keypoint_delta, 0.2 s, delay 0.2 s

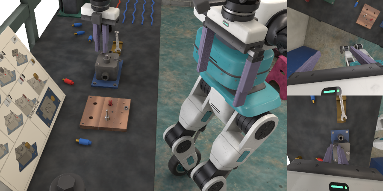R -127 633 1054, 0 100 0, 97 0 -26, 19. L 197 422 577, 0 100 0, -44 0 90, 128. Base. Camera 727, 4 63 78, 100 -6 0

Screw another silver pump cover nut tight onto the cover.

R500500500507500466493500533 L500500500 B500500500
